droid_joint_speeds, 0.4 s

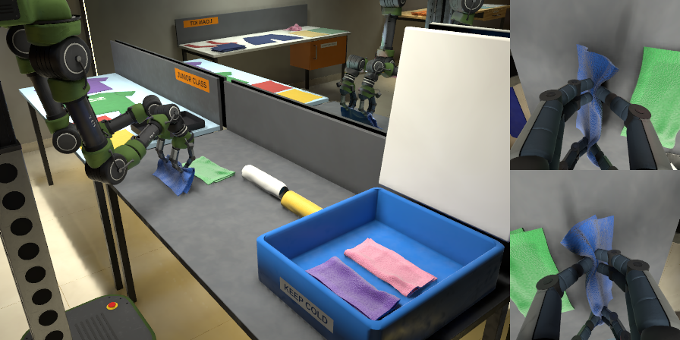R joints -28 8 101 -14 -81 -154, 490 -23 886, -16 0 -99, -99 0 16, 2, tips 0 -11 144, 12 8 146, -12 8 146. L joints -17 3 107 -8 -80 -164, 491 110 885, -16 0 -99, 99 0 -16, 2, tips 0 9 145, 12 -10 147, -12 -10 147. Torso joints 668. Base. Camera -206 -1568 1644, 51 75 -42, 82 -57 -4

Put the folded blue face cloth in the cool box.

[0.01, -0.05, 0.38, -0.04, -0.21, -0.09, 1.00, 0.000, 0.000, 0.000, 0.000, 0.000, 0.000, 0.000, 0.000, 0.000, -0.11, 0.00, 0.33, -0.10, -0.22, 0.04, 1.00, 0.000, 0.000, 0.000, 0.000, 0.000, 0.000, 0.000, 0.000, 0.000, 0.000, 0.000, 0.000, 0.000]
